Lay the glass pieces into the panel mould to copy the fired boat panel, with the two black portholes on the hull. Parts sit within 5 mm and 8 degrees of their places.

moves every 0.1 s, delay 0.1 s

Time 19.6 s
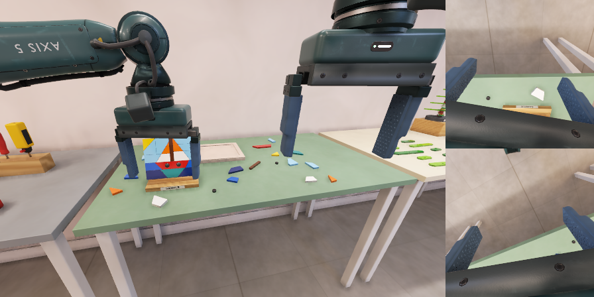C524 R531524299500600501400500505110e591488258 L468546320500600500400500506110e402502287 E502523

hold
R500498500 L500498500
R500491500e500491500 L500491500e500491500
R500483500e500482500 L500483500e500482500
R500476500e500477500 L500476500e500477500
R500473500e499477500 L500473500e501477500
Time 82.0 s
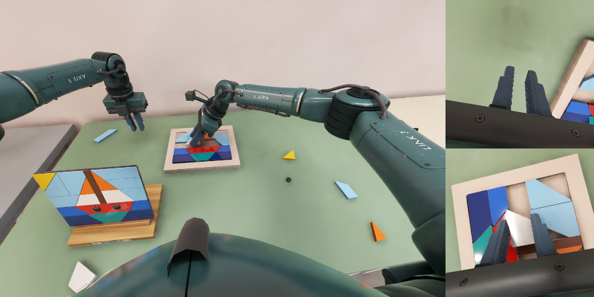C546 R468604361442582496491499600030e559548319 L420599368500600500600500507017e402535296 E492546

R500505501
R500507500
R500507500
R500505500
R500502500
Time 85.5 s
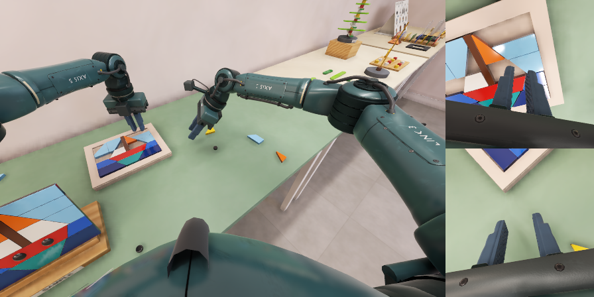C546 R468596361442581495491500600035e559544320 L421599368500600500600500507017e402535296 E492546

B498501490
B497502478
B494504463
B491506450
B489508439
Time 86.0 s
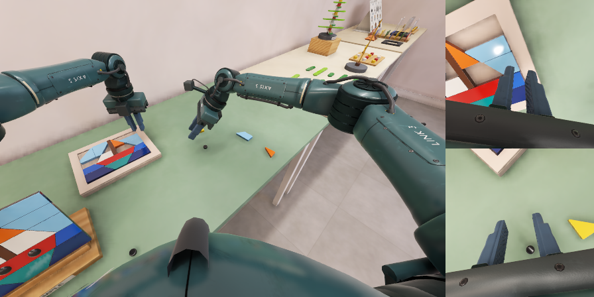C546 R468596361442582495491500600035e558544320 L421599368500600500600500507017e401535295 E492546

B488508431
B488509426
B487509424
B487509426
B488508431
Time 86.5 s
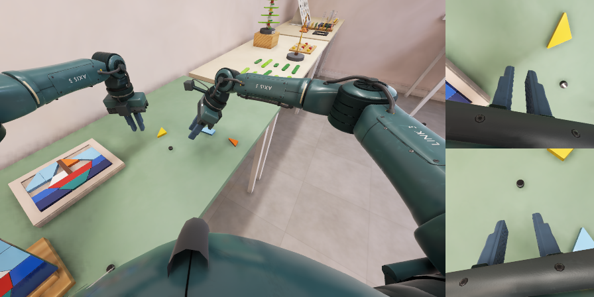C546 R468596361442581495491500600035e557544321 L421599368500600500600500507017e400535294 E492546

B490507438
B492506448
B493505460
B495503474
B498501489
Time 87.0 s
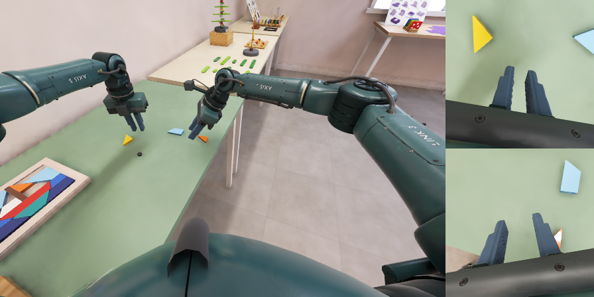C546 R468596361442581495491500600035e559544320 L421599368500600500600500507017e401535296 E492546

hold
hold
hold
hold
hold
hold
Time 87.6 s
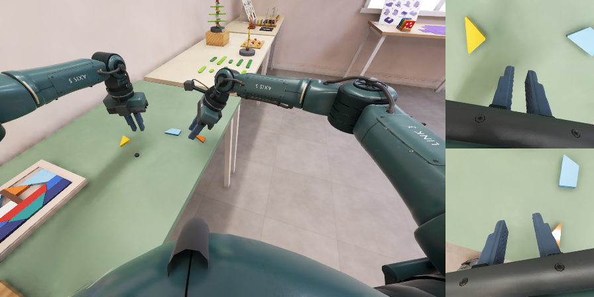C546 R468596361442582495491500600035e560544319 L421599368500600500600500507017e402535296 E492546

E507500
E529500
E561500
E593500
E611500
E610500
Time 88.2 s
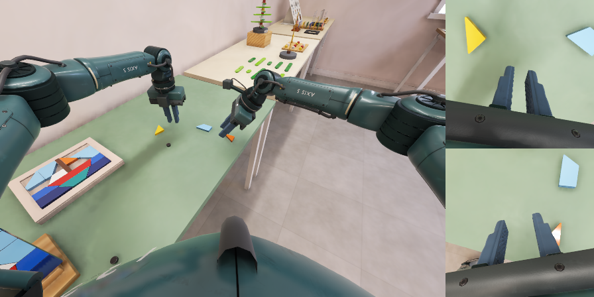C546 R503596364443582510517500599035e581544299 L459599382500600500598500481017e422535318 E507546

E590500
E555500
hold
hold
hold
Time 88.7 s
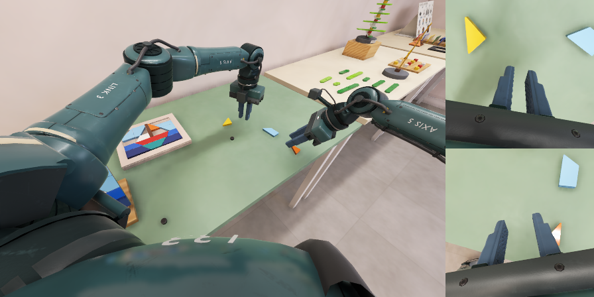C546 R551596351451582530552500585035e600544263 L517599385500600500585500447017e459535338 E528546

hold
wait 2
R503499492499500498500 L499499501500505500526
R506498483498500496500 L498498502499511501500
R509498473496500494500 L497498503499518501500
R511500466495500492500 L497499503498525501500
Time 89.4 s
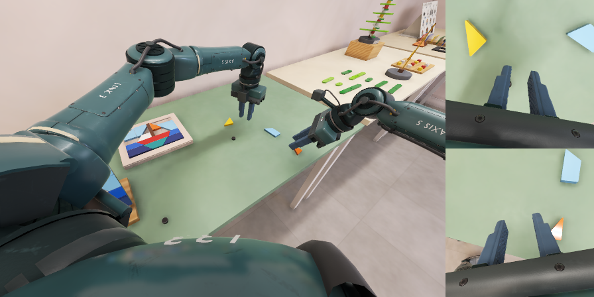C546 R553595348453583530552499585035e603543260 L517598385499600500580500440028e461535338 E529546

R513500463494500491500 L495500505498532502500
R513501462494500491500 L494501506498537503500
R512501462494500491500 L494502506499540503500
R512501462494500491500 L494502506499541503500
R513500461494500491500 L494502507500543504500
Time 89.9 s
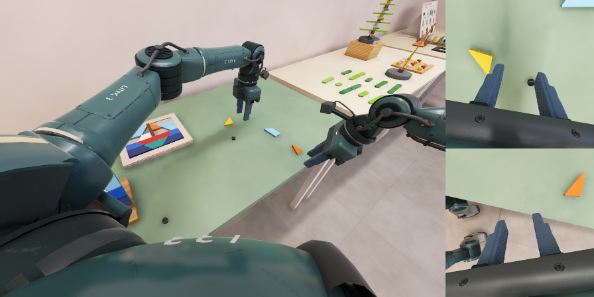C546 R559596329467592521553499585035e611535250 L515599388494600498533500406043e464536337 E529546

R513500461494500491500 L493502507500543504500
R512500462494499491500 L493503507501543504500
R512500462494499491500e508487482 L492503508501543503500
R512500462494500491500e506487484 L493503508502544503500
R513500462494500491500 L493503507502545503500
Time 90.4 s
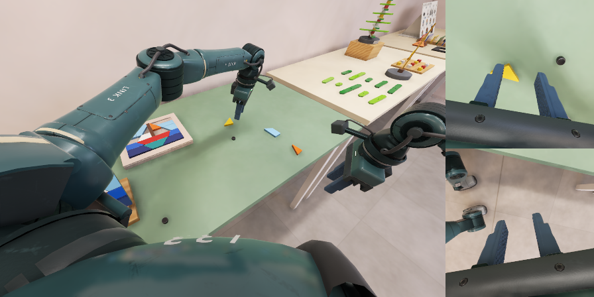C546 R565596308483598512552499585035e616529240 L511600392489599505457500410043e464537337 E529546

R513500462494500491500 L493504507503545503500
R512501464494500492500 L493504508504544503500
R508504472495500494500 L493505508504543502500
R506506482497500495500 L493506508503543501500
R503505492 L493507507503542501500
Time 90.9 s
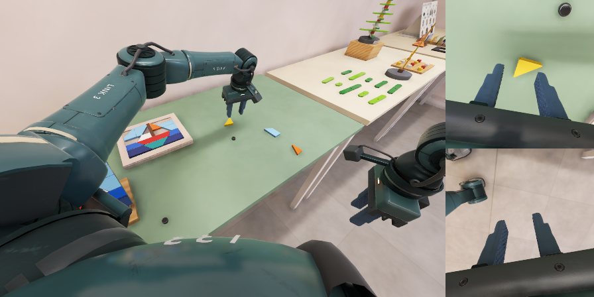C546 R571597290498600502552500585035e619525232 L508602396493598519405500469043e454536339 E529546

L494508506503540500500
L495508505503534500500
L496509505502527500500
L497508504502518499500
L498508502501511499500
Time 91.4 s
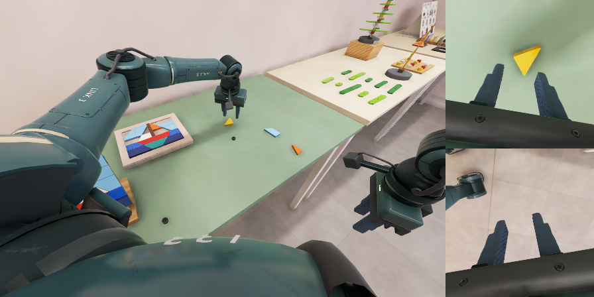C546 R572598287500600501552499585035e620526231 L505606399508597524406499535043e444539339 E529546

L499506500500506500500
hold
hold
hold
L500505501e502498500
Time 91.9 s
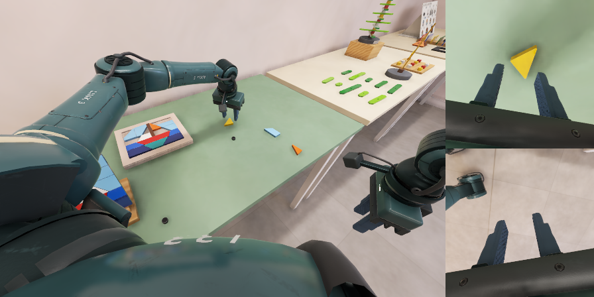C546 R572598287500600501552499585035e620526231 L504609399511597523411499545043e442540339 E529546

L501510501
L501512501
L500512500
L499509500
L500506500
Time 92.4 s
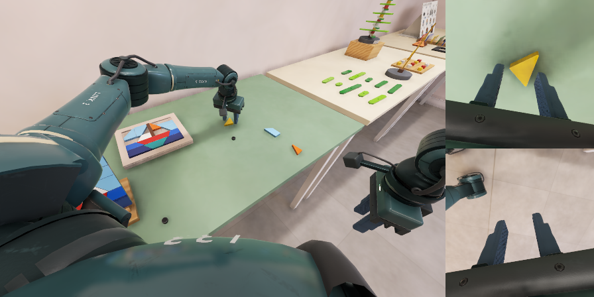C546 R572598287500600501552499585035e620526231 L504613400511597523411499545043e444541339 E529546

hold
L500501500501500500479
hold
hold
hold
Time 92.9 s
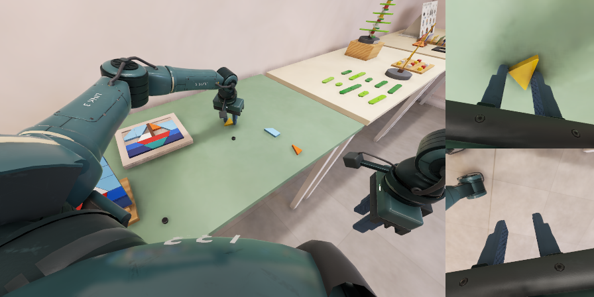C546 R572598288500600501552499585035e620526231 L504615399511596524411499545033e444542339 E529546

hold
hold
L500498500
L500492500500500500490
L498485500500498500500
L491482498499491500500
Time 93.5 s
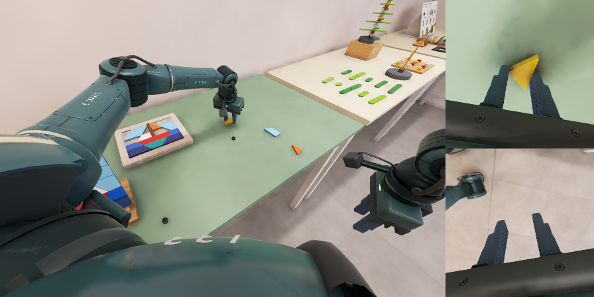C546 R572598287500600501552499585035e620526231 L504612399511596524410499544029e443542339 E529546

L481483496499483500500
L470487493500474500500
L462489492500466500500
L457491490500460500500
L454492490500457500500
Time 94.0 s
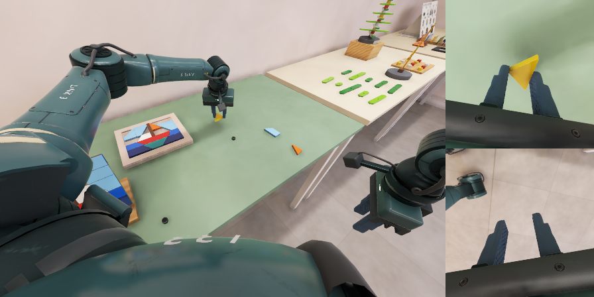C546 R572598288500600501552499585035e620526231 L490605397500596526400499502029e434536338 E529546

L452494489500456500500
L451495489500455500500
L451495489500454500500
L451496489500454500500
L451498489500454500500e480496491
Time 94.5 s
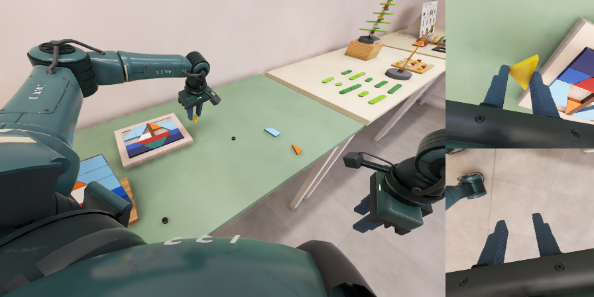C546 R572598288500600501552499585035e620526231 L465602391481596519430500428029e420534334 E529546

L449498489500454500500
L450498489500454499500
L450499488500454499500
L449500488500453500500
L450501489499453500500
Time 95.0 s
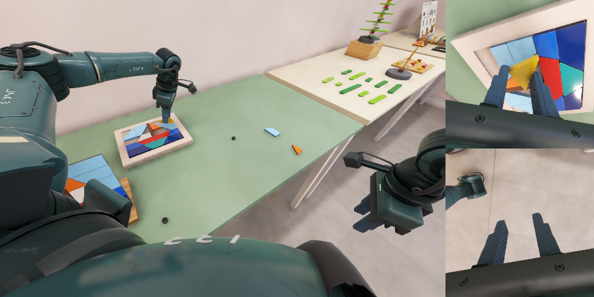C546 R572597287500600501552499585035e620525231 L438601385474597498508501400029e408534329 E529546

L451502489499454500500
L451503489500455500500
L452504489500456501500
L455505490500459501500
L462506492500465500500
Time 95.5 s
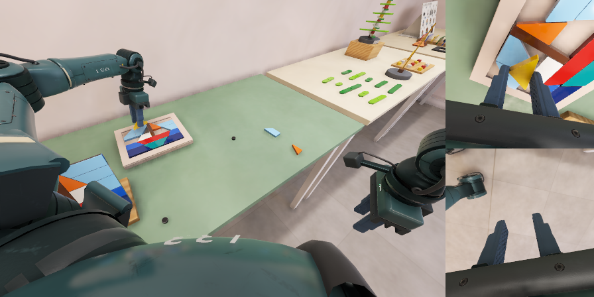C546 R572597288500600501552499585035e620525231 L412602380484596479579500439029e398536322 E529546

L470506493500472500500
L479507495500480500500
L487508497500488500500
L494505499500495501500
hold
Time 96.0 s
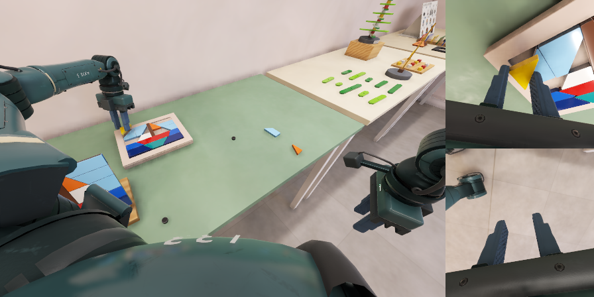C546 R572597287500600501552499585035e620525231 L399606377493596475597500475029e394538318 E529546

hold
L500501501500500497500
L500502501499500494500
L499503501499500494500
L500503501499500496500
